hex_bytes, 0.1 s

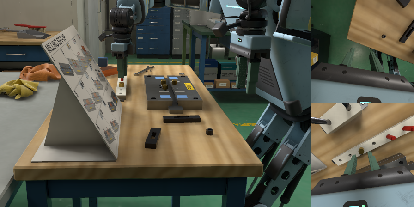R -119 307 1363, 1 100 0, 20 0 98, 33. L 217 213 838, 0 100 0, -21 0 98, 44. Base. Camera 375, 1 30 95, 100 -2 0

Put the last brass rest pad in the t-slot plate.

8007FE82B800800800B2380080080080080080098C800800800
